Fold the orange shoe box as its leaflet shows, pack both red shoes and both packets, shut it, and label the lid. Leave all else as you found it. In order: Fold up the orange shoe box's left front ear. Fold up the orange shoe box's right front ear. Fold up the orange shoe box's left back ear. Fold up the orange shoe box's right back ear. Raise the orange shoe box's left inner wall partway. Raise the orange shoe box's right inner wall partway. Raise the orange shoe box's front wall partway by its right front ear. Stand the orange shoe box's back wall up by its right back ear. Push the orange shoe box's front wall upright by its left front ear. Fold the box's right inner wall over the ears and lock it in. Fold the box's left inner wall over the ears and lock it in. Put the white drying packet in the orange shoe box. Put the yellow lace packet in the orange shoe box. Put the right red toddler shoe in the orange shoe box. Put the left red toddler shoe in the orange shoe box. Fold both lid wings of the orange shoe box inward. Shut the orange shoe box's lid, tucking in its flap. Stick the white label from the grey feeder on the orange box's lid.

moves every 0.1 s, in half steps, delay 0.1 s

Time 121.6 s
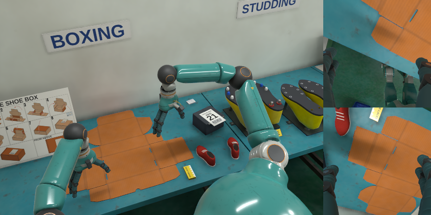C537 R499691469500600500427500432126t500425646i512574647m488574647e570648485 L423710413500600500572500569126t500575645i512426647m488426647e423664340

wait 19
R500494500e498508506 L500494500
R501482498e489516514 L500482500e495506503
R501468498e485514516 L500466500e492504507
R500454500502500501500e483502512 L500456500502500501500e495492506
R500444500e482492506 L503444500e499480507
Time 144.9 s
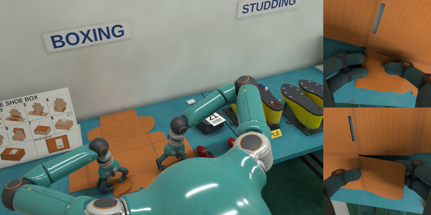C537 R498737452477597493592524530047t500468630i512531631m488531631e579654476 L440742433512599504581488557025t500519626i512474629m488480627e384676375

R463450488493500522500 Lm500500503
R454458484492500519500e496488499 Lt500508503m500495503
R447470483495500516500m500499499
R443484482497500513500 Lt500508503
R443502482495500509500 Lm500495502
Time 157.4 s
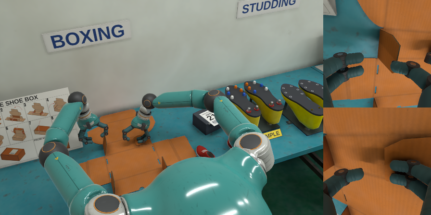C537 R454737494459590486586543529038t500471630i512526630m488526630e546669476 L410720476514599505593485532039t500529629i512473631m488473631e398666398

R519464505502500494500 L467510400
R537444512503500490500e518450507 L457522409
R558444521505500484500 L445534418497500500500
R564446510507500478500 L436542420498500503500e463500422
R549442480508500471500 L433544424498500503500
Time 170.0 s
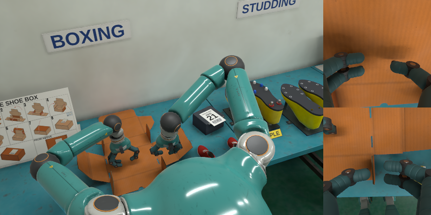C537 R495717450488591539595499532019t500481629i512518630m488518630e552631471 L448737459509600503594490533038t500528629i512474631m488473631e398672397

R499514492
hold
R502502501499500502500
hold
hold
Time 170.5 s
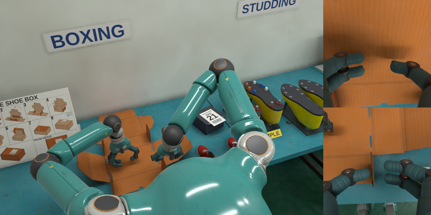C537 R495719449487590542595499532020t500481629i512518631m488518631e549632471 L447736459509600503594490533038t500528629i512474631m488473631e398672397

R520500542486500499500t500496500i500504500m500504500 L486512512
R542498585471498498500t500495500i500505500m500505500 L473520522
R556500603464498500500e666512500 L481526518
R556500603464498500500e636512486 L495524506
R555498601466498501500e610516481 L498524499
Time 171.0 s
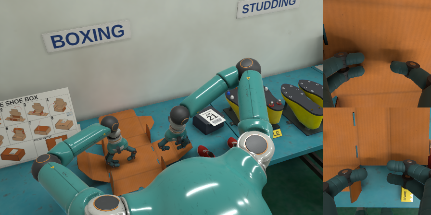C537 R505719468487597519595506532029t500476629i512522631m488522631e580634471 L444741462509600503594490533038t500528629i512474631m488473631e399675398

R554498599467496499500e579520484 L498522499
R550510588472496500500e545524492 L500520500i500498501
R541526571477496500500 L501518498m500498502
R529548541487498497500 Li500497503m500497503
R513560516496498499500 Lm500497504
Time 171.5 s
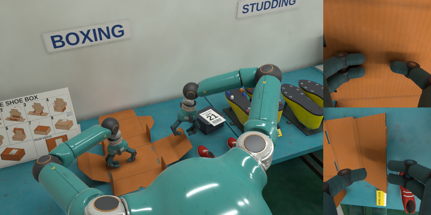C537 R517724487487599495594514531030t500476629i512523631m488523631e592641470 L443742462508600503594491533036t500528629i512475628m488475628e399675398

R486552499499500504500 Li500496504
R463530488498500512500 Lm500496504
R450494486494500521500 Li500496505m500496505
R448462484492500527500 Li500495505
R447438483492500527500e508488496 Lm500495505
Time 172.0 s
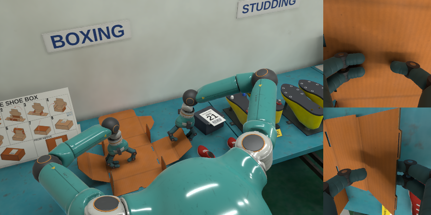C537 R507726483472595490591530530030t500476629i512523631m488523631e590645471 L444742462508600503594491533037t500528629i512474630m488474630e399675398

R443430482494500521500e495482496
R433432485495500516500e478480503 Li500495504
R425440488494500513500
R417448492494500513500
R409460492494500513500 Li500494504m500495505
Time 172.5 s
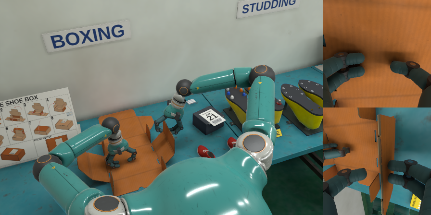C537 R490711480459590486586543528030t500476629i512523631m488523631e584641473 L444742462508600503594491533037t500528629i512474630m488474630e399675398

R403476489496500512500
R402490488497500510500 Lm500494505
R402506488498500509500e420504510 Li500494504
R409516492e423510507
R437516493500500503500e443510503
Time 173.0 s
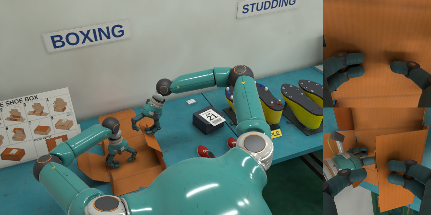C537 R462709476453586484582550527030t500476629i512523631m488523631e564643476 L444742462508600503594491533037t500528629i512474630m488474630e399675398

R473510496500500500500 Li500493504
R525492507504500488500m500499500
R570476518509500476500t500503500i500497500m500497500 Lm500494505
R587462526511500470500t500504499i500498499m500498499 Li500493504
R584460526509500469500t500507497i500495498m500496498
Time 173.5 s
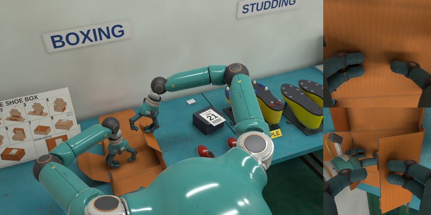C537 R475704480467594489589534530025t500479629i512521630m488521630e565637474 L444741462508600503594491533038t500528629i512473631m488473631e399675398

R561450513509500469500t500507497m500496498
R541450494510500472500t500504499m500497499 Lm500494504
R528484456515502481500t500503500i500498500m500497500e497456482
R526526419520502488500t500503500i500497500m500497500e501462483
R526544400523502490500t500498501i500500501m500500501
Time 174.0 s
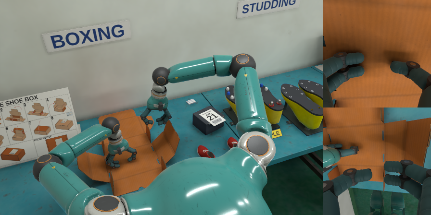C537 R485699471484599502594514532015t500485627i512517629m488517629e567626470 L444741462508600503594491533038t500528629i512473631m488473631e399675398

R523548401523502493500t500496502i500501502m500501502 Li500493504m500493504
R520552411527502496500
R520558424532502498500m500501501
R517566444538504500500t500499501
R512568463542504502500e390502484
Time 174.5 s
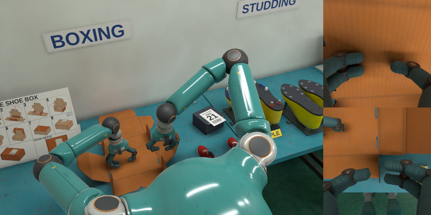C537 R492713450488594531595502532019t500481629i512518631m488518630e553621467 L444741462508600503594491533038t500528629i512473631m488473631e399675398

R502544481527502504500
hold
R498502503
hold
hold
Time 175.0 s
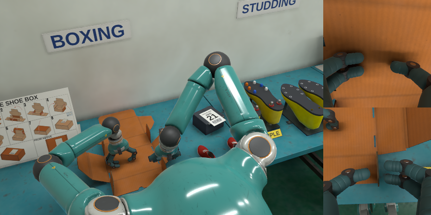C537 R492719448486590542595499532020t500481630i512518631m488518631e543622465 L444741462508600503594491533039t500528629i512473631m488473630e399675398

hold
hold
R498500503 Lm500494505
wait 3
R495536509t500502500i500499500m500499500
R495566516t500505497i500496498m500496498
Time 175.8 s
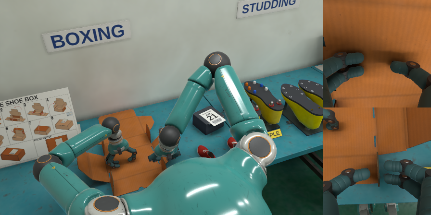C537 R491721449486590542595500532019t500481630i512518631m488518631e542624466 L444741462508600503594491533038t500528629i512473631m488473631e399675398

R497552513t500505500i500495500m500495500
R498518506i500495500
R499502502t500502501i500496501m500496501 Lm500494504
Rt500503500i500495500m500495500
Rt500503500i500495500m500495500
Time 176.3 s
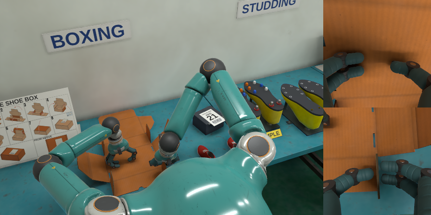C537 R491728450486590542595499532007t500487629i512511631m488511631e540630468 L444741462508600503594491533038t500528629i512473631m488473631e399675398

Rt500504500i500495500m500495500
Rt500504500i500495500m500495500 Li500494503
Rt500504500i500496500m500496500
Rt500503497i500497498m500497498
Rt500509492i500492494m500493494
Rt500514488i500488491m500488491
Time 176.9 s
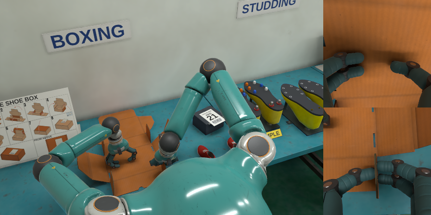C537 R491728450486590542595499532000t500490630i512507631m488507631e540630468 L444741462508600503594491533038t500528629i512473631m488473631e399675398

Rt500514489
Rt500515490i500487492m500488493
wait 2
R498500503496500499500
R496498512484500495500
R492494519469500488500e545488508
